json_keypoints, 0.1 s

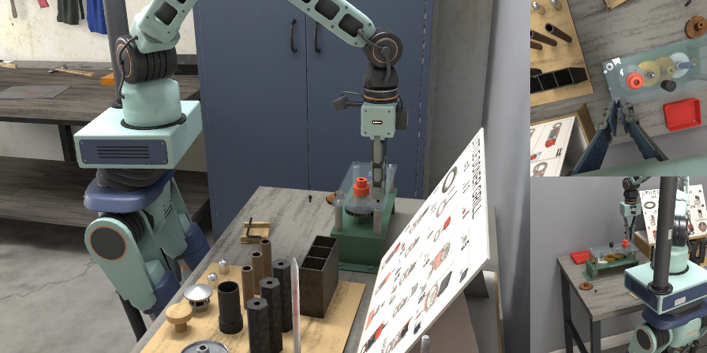R 536 -162 174, 0 0 -100, 15 99 0, 8. Base. Camera 490 -1288 672, -15 91 -38, 99 14 -5
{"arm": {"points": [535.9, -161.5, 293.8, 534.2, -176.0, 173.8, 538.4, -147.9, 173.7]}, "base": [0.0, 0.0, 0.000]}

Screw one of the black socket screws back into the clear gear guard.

{"arm": {"points": [535.1, -160.9, 289.8, 534.1, -171.2, 169.8, 537.0, -151.4, 169.7]}, "base": [-0.2, 0.1, 0.000]}
